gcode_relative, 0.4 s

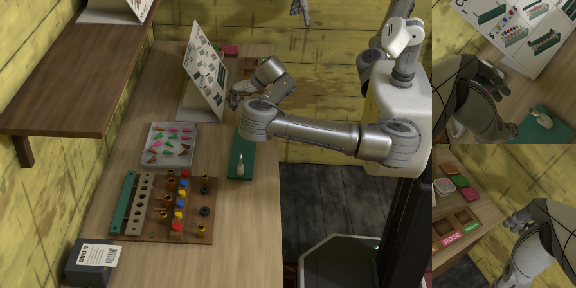R 346 -610 331, 0 0 -100, 42 -91 0, 104, tips 9 -10 133, 25 112 135, 7 113 135, -11 113 131. L 546 -201 140, 2 1 -100, -94 33 -2, 45, tips 13 -19 134, 26 -81 135, 7 -81 136, -11 -45 68. Base. Camera 447 1370 1189, 10 -78 -61, -99 -12 0

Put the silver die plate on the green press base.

T1 G91 G1 X0.3 Y0.4 Z0.1
T2 G91 G1 X51.4 Y72.9 Z5.6 A-0.2 B0.4 C4.2 S51.3
T2 M100 (index) -0.1 -0.9 0.0
T2 M100 (ring) 0.0 0.3 1.2
